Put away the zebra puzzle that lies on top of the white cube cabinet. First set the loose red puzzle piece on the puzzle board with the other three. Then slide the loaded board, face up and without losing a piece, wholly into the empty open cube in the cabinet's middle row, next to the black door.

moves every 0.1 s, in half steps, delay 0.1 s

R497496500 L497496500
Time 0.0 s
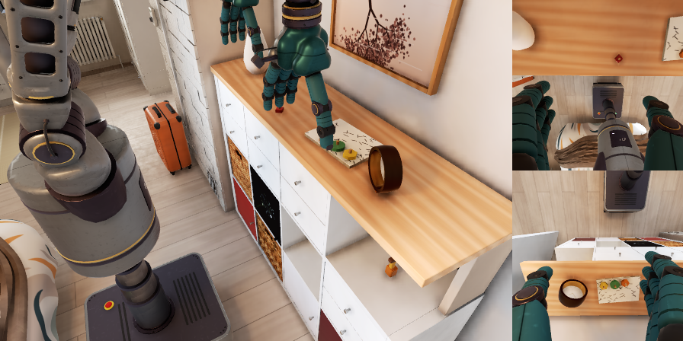C539 R521616441500600500458500591202t500381732i537616735m500616735r463616735e426494393 L482610571499600500544500410201t500620732i537383734m500383734r463383734e374498554

Li500497499r500497499
Li500483493r500483493
Li500472487r500472487
L496498501i500462478r500462478
Li500473482r500473482
Li500481485r500481485
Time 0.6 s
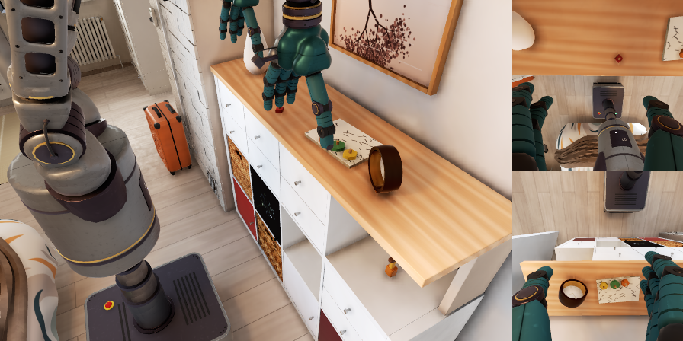C539 R521616441500600500458500591202t500381732i537616735m500616735r463616735e426494393 L482610571499600500544500410201t500620732i537350718m500383734r463350718e374498554

Li500490491r500490491
hold
Lt500499500m500501500
R498496497500504500500 L499498498500504500500t500494500m500506500
R499496493500508500500 L500502497500508500500t500488500m500512500
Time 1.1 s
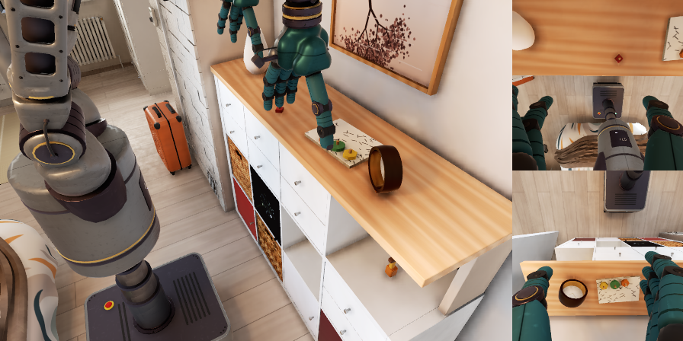C539 R521616441500600500458500591202t500381732i537616735m500616735r463616735e426494393 L482610571499600500543500410201t500619732i537336706m500384735r463336706e374498554

R503498485500516500500 L506506495500516500500t500489500m500512500
R507498477500526500500 L511510494502524499500t500490500m500511500
R511498468500534500500 L517514492502532499500t500493500m500511500
R513496464500538500500 L518518491500536497500t500494500m500511500
R511496463500538500500 L518520491500538497500t500494500m500511500
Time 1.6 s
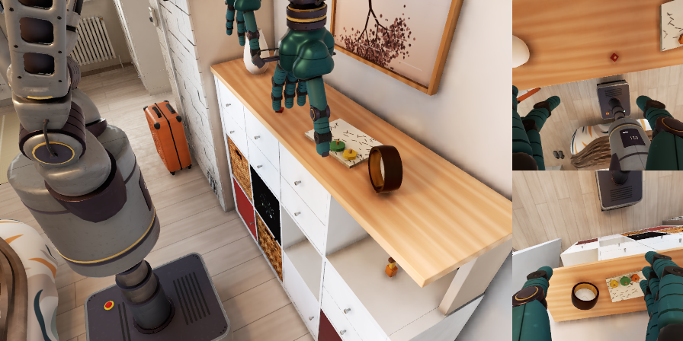C539 R523616436500600500478500597202t500381732i537616735m500616735r463616735e426494393 L485613570500600501524501403173t500604733i537336706m500403735r463336706e376499554

R513496464500540500500 L517518492502538499500t500493499m500511500
R511496463499540498500 L518518491502538499500t500492499m500511500
R513496462499538498500 L520518489500538497500t500492499m500511500
R511496463499538498500 L518520491500538497500t500492500m500512500
R511496463500538500500 L518518493500538497500t500491500m500512500
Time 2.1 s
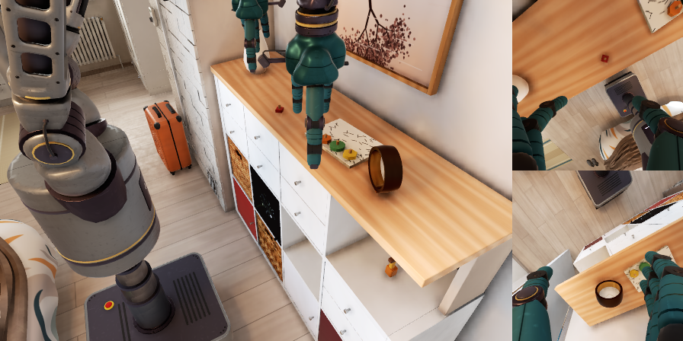C539 R527616426500600500513500599202t500381732i537616735m500616735r463616735e426494392 L491619567501600501489501401146t500593732i537336706m500419735r463336706e381503556

R513496464500540500500 L517518492502538499500t500491500m500512500
R514496463500540500500 L518518491502538499500t500490500m500512500
R513496464500538500500 L520518489502538499500t500490500m500512500
R511496463499538498500 L518518491500538497500t500490500m500512500
R510496464499538498500 L518520491500538497500t500490500m500512500
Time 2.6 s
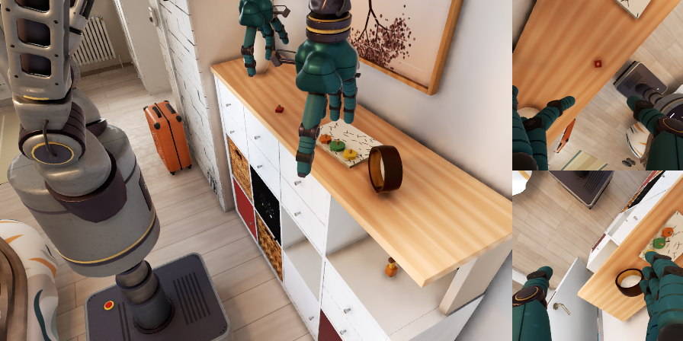C539 R531616417500600500547500588202t500381732i537616735m500616735r463616735e427495391 L496624565501600501454502411115t500581732i537336706m500437735r463336706e386506558

R511496466499538498500 L518518493500538497500t500490500m500512500
R511496466500538500500 L518518493500538497500t500490500m500512493
R513496464500540500500 L518520493500538497500t500489500m500512486
R513496464500538500500 L518520491500536497500t500488500m500511481e522526515
R509496467500534500500 L518518491502536499500t500488500m500507486e524526514
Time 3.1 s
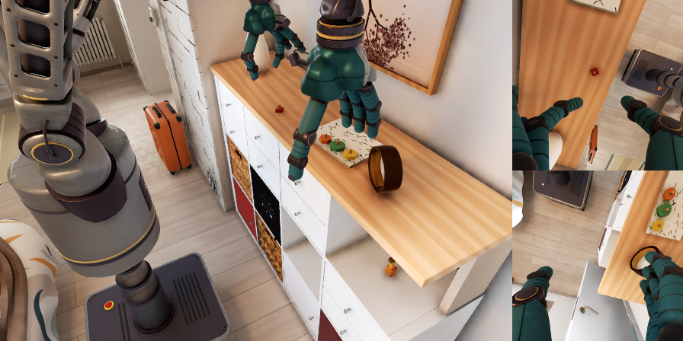C539 R535616407500600500576500565202t500381732i537616735m500616735r463616735e428496390 L502630563503600500426503433081t500567732i537336706m500457725r463336706e391511560

R506496475499526498500 L517518492503538498500t500488500m500504490e524526514
R503496482499518498500 L518518493502538496500t500488496m500503494e524524511
R499496493499510498500 L517520492500538497500t500488489
L518520493500538497500t500488484
L517520492500538497500t500488480
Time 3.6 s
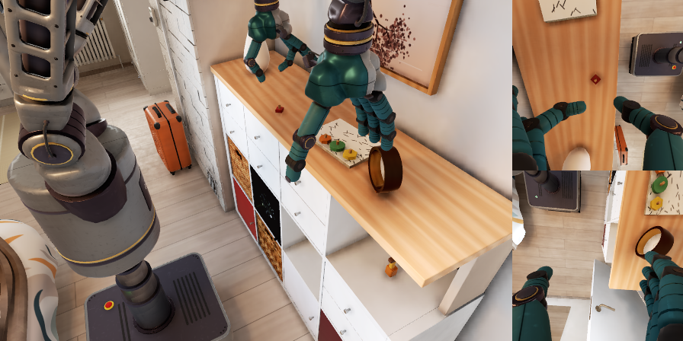C539 R537616402500600500587500550202t500381732i537616735m500616735r463616735e430497390 L508636560504600500408504462055t500548726i537336706m500464711r463336706e395516564

R496496501 L513526494502536499500t500491493i500501501m500503499r500501501
L511530494500536497500t500494504i500505505m500511496r500505505
L508536497500534497500t500503502i500499500m500499500r500499500
L503540500500534497500t500501494i500499499m500497501r500499499
L502542499500532497500
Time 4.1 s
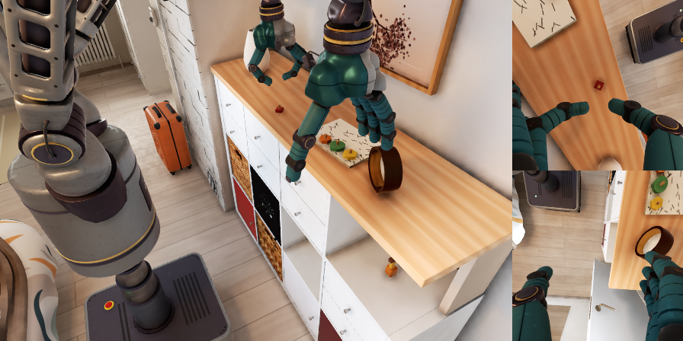C539 R537616402500600500586500551202t500381732i537616735m500616735r463616735e429496390 L511644559505600499400505494040t500538716i537337707m500469709r463337707e400522566

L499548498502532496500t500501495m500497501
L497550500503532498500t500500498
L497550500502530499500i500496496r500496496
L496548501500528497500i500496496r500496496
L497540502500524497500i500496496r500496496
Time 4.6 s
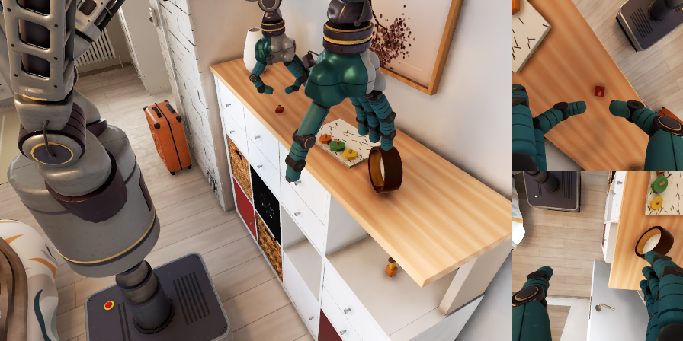C539 R537616402501600500586500551202t500381732i537616735m500616735r463616735e429496390 L512657558505600499403505524045t500538708i537343713m500465710r463343713e403528570

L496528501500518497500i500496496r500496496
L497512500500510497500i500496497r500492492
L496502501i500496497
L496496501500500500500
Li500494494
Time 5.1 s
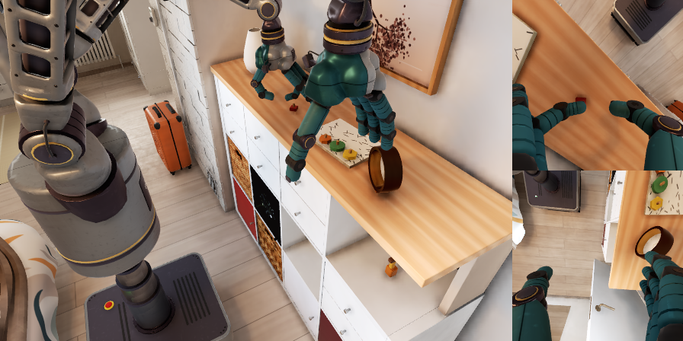C539 R537616402500600500586500551202t500381732i537616735m500616735r463616735e429496390 L512663558506600498407506535045t500538708i537343713m500464710r463344714e404531572

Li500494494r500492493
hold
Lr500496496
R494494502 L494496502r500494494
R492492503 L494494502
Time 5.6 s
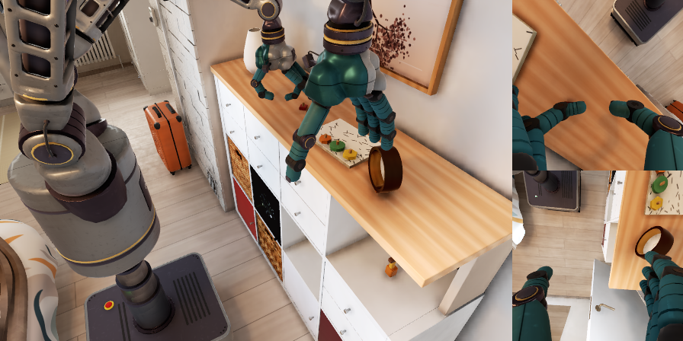C539 R537616402500600500586500551202t500381732i537616735m500616735r463616735e429496390 L512663558505600498406506535045t500538708i537336707m500464710r463341712e404531572

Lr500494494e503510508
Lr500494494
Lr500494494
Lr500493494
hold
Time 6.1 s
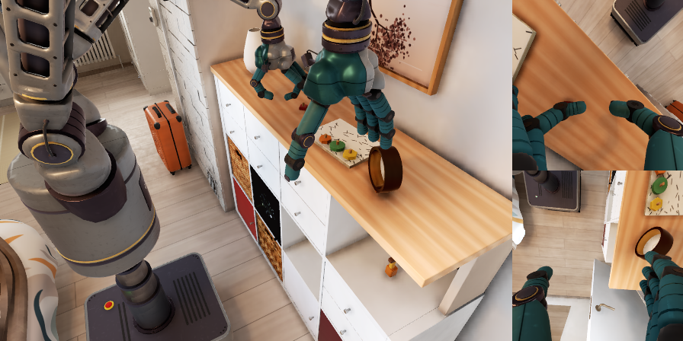C539 R537616403500600500586500551202t500381732i537616735m500616735r463616735e429496390 L512663559506600498406506535045t500538708i537336706m500464710r463342712e404531573

L503496500500496500500
L511496501500492500500
L528498500500484500500
L546500499500476500500
L561502500500468500500
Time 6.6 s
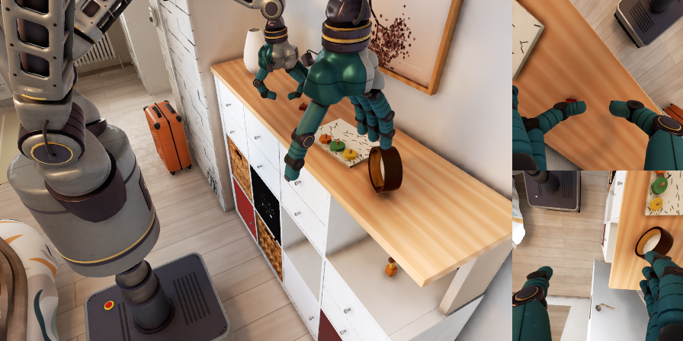C539 R537615402501600500586500551202t500381732i537616735m500616735r463616735e429496390 L516663558505600498404506527045t500538708i537336706m500464710r463336707e406533572

R497496500 L570500498500464497500
L570508498500466497500
L563518499502468496500
R494494502 L543536499502478496500
L520552502502490496500
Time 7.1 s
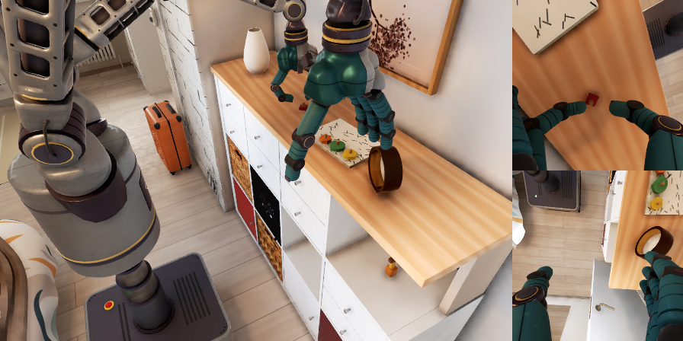C539 R537616402501600500586499551202t500381732i537616735m500616735r463616735e429496390 L533666558505600499400505497045t500538708i537336706m500464710r463336707e420543563

L501552502
L495536504
R496496501 L494520502
L496512501
L494508499
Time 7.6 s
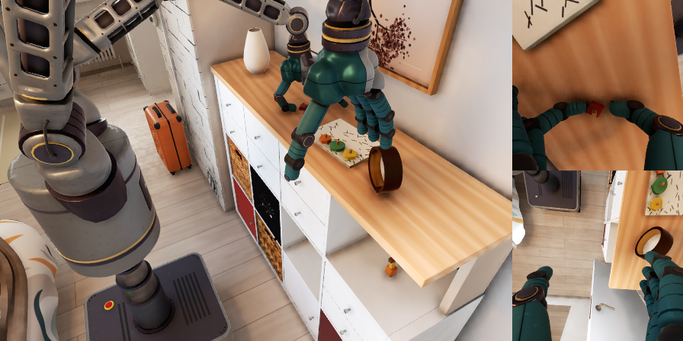C539 R537615402501600500586500551202t500381732i537616735m500616735r463616735e428496390 L535676558506600500400506495045t500538707i537336706m500464710r463336707e424549562

L497506500t500501501
L497506500
Lt500502502
hold
L497502500
L497488500t500502503
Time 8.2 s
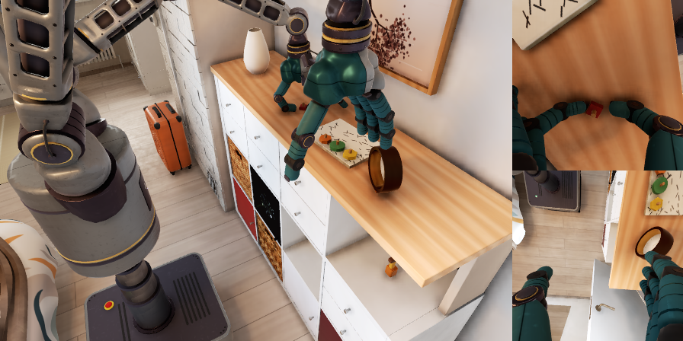C539 R537615402500600500586500551202t500381732i537616735m500616735r463616735e429496390 L535676558506600500400506495045t500538707i537336706m500464710r463336707e425549562

L497470500e497498502
L496440501500498497500e491484502
L494424502502494499500t500499499
L497436502500480500500
L498466504498468501500
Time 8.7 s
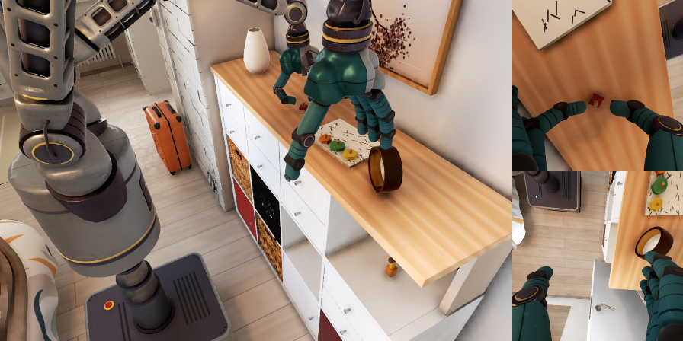C539 R537615402500600500586500551202t500381732i537616735m500616735r463616735e429496390 L535665558507600501401507492046t500539709i537336706m500464710r463336707e422544562

L498490507498460501500
L501496507498460501500
L499496506500460500500
L498494507500460500500
L495494504500462500500
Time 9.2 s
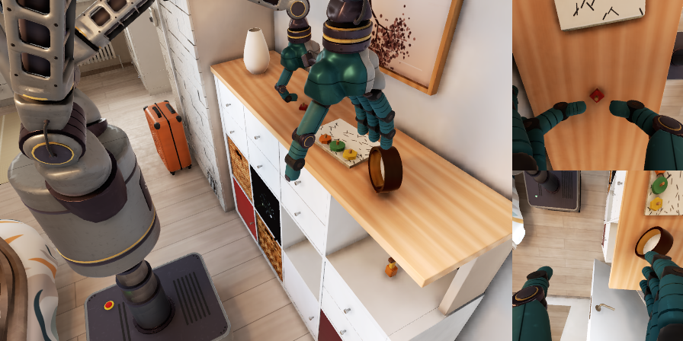C539 R537616403500600500586500551202t500381732i537616735m500616735r463616735e429496390 L535663559506600503410506458046t500539708i537336706m500464710r463336707e422542559

L498492504500462500500
L498496507500462500500
L499496506500460500500
L498496507500460500500
L498494504500462500500e511512488
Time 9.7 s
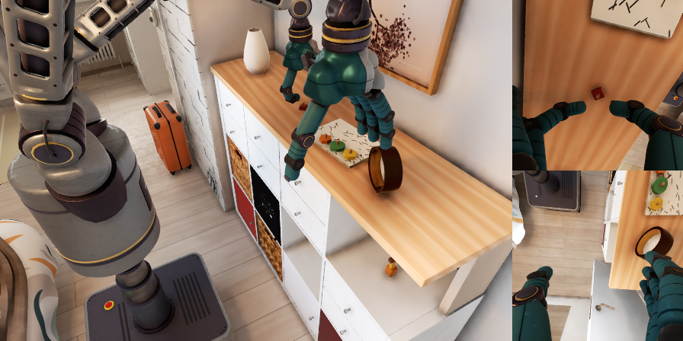C539 R537615402500600500586500551202t500381732i537616735m500616735r463616735e429496390 L536662560504600504433506426046t500539708i537336706m500464710r463336707e425541554

L497494505502462499500
L498498504502462499500
L498512504500466500500
L497532505500474500500
L498552504499486498500
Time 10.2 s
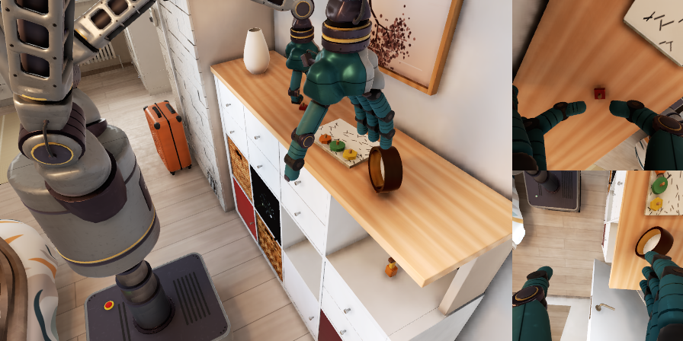C539 R537615402501600500586500551202t500381732i537616735m500616735r463616735e429496390 L536664561502600505459506409046t500539708i537336706m500464710r463336707e426542551

L497560502
L496550501
L496530501
L496514501
L496512501
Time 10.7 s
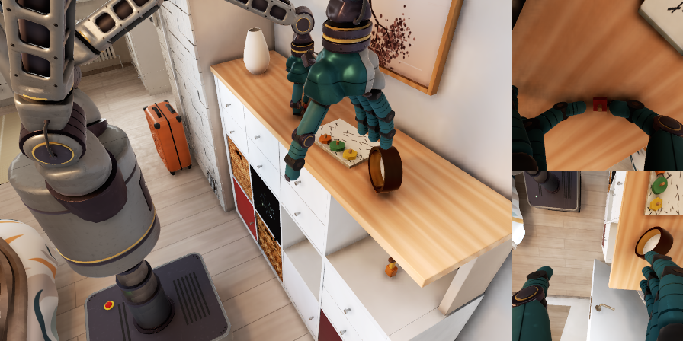C539 R537615403500600500586500551202t500381732i537616735m500616735r463616735e429496390 L536676561502600505462506408046t500538708i537336706m500464710r463336707e429547552

hold
hold
L495506504t500501502
L495502504t500495502m500506500
L495498504t500490501m500511500
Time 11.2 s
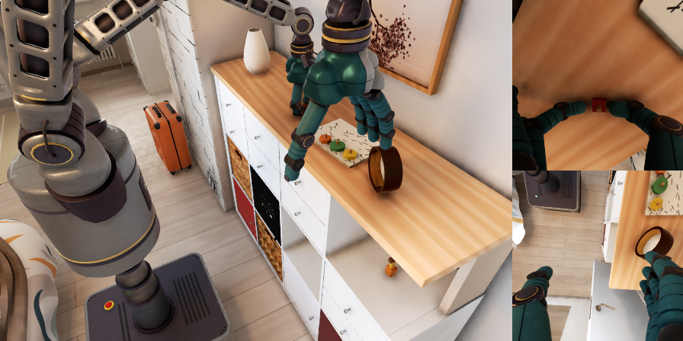C539 R537615402500600500586500551202t500381732i537616735m500616735r463616735e429496390 L536676561503600504462505408045t500537706i537336706m500464710r463336707e429548552

Lt500489501m500512500
Lt500490501m500512500
L496498501t500493501m500505500
Lt500505500m500501499
Lt500505499i500505505m500503497r500504503
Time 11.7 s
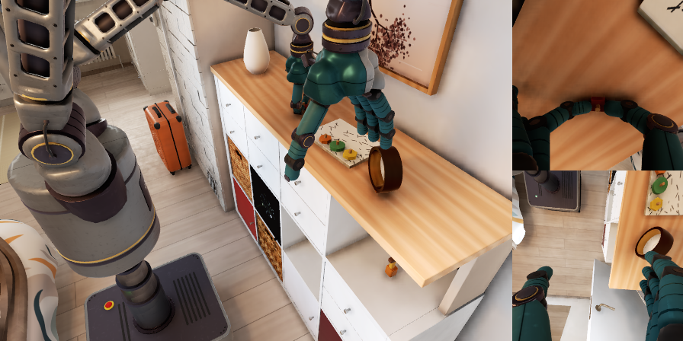C539 R537615402500600500586500551202t500381732i537616735m500616735r463616735e429496390 L536676561503600505462506408023t500527708i537336706m500476712r463336707e429547552

Lt500504499i500510508m500505497r500509508
Lt500499499i500510508m500506498r500511509
Li500510508m500504500r500510508
Lt500497500i500510507r500510508
Li500511507r500510507
